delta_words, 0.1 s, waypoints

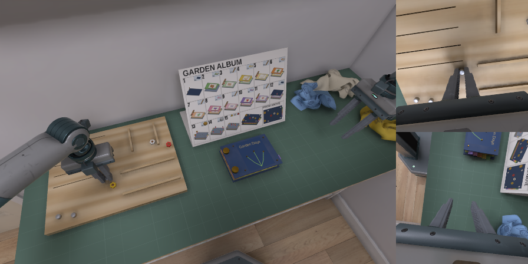R 498 583 426, -24 97 -8, -32 0 95, 50. L -305 682 285, 0 100 0, 94 0 33, 14. Base. Camera 1522, 1 82 57, 100 -1 0

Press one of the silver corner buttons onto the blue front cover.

R right 0 tipleft 1 L right 78 up 23 away 5 ccw 6 close 14 B500500500
